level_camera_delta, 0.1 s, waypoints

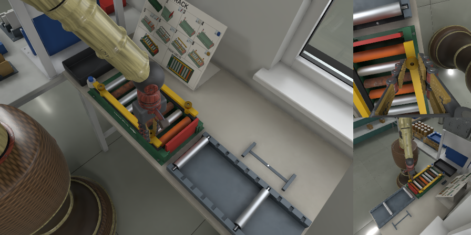R -46 776 445, -1 100 0, -81 -1 -59, 27. Camera 1694, 5 84 55, 100 -6 0

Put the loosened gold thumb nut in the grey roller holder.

R501497499501399500494
